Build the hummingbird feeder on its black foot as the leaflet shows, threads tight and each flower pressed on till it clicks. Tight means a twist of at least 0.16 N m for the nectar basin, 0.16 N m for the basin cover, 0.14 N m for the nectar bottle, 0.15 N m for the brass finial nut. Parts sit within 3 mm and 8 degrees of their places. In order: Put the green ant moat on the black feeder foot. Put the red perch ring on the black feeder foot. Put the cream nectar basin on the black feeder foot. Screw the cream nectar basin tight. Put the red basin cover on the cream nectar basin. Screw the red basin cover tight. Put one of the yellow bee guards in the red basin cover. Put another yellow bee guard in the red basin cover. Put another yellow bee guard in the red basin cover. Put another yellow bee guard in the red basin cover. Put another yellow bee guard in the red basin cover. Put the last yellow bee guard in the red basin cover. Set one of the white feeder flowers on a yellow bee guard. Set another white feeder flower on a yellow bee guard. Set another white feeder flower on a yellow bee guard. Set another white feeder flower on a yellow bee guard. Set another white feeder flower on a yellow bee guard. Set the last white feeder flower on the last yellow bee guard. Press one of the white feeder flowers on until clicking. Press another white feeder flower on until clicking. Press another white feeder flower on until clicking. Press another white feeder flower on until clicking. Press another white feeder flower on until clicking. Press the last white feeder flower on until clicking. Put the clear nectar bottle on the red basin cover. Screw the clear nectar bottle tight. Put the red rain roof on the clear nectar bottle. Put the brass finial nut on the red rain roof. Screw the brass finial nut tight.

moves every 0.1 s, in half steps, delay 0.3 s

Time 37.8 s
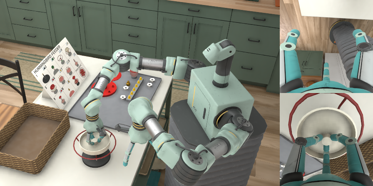C539 R446807539500600497400500494024t500481646i517510645m483510646e480727599 L502757477500600500472500596142t500582647i571459647m429459647e543710421

R503500501500546500500
R502500499500590500500
R502500499500628500500
R502500499500640500500
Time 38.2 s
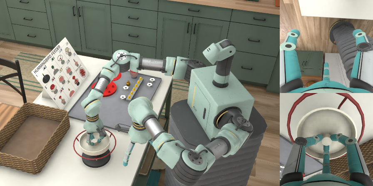C539 R446808539500600497400499494024t500481646i517511645m483510646e480727599 L502757477500600500472500596142t500582647i571459647m429459647e543710421

R502500499500644500500
R502500499500646500500
R502500499500646500500
R500500500501644502500
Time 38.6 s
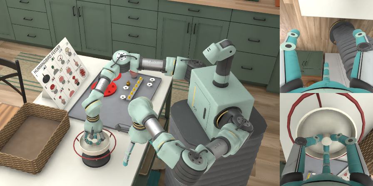C539 R446808539498600498418500558024t500481646i517510645m483510646e480728600 L502757477500600500472500596142t500582647i571459647m429459647e543710421

R500500500501644502500
R500500500501644502500
R500500500500646500500
R498500501500646500500
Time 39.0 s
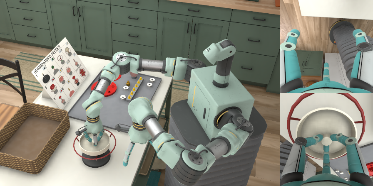C539 R446808539497600500486499599024t500481646i517510645m483510646e480730599 L502757477500600500472500596142t500582647i571459647m429459647e543710421

R499500503500644500500
R499500503500644500500
R501500502501644502500
R501500502501646502500
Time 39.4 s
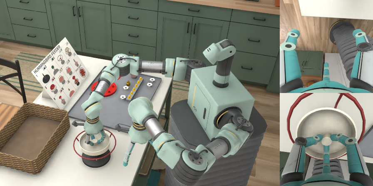C539 R445808539498600503563499578024t500481646i517510645m483510646e479732598 L502757477500600500472500596142t500582647i571459647m429459647e543710421

R501500504501646502500
R501500504500644500500
R501500504500644500500
R501500504500644500500
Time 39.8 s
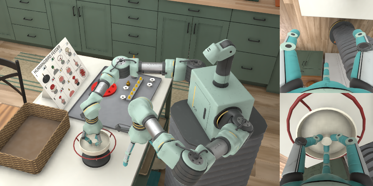C539 R445809539500600503600500508024t500481646i517510645m483510646e479735597 L502757477500600500472500596142t500582647i571459647m429459647e543710421

R501500504500644500500
R503500503500644500500
R503500503500644500500
R503500503500636500500
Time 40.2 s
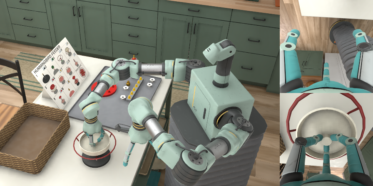C539 R445809539502600502574500433024t500481646i517510645m483510646e479738598 L502758477500600500472500596142t500582647i571459647m429459647e543710421

R503500503500598500500
R503500503500554500500
hold
R503500501500506500500
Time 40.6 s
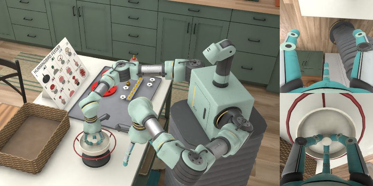C539 R445809539503600500504499400024t500481646i517510645m483510646e480743600 L502757477500600500472500596142t500582647i571459647m429459647e543710421

hold
hold
hold
Rt500506497i491495495m508495496
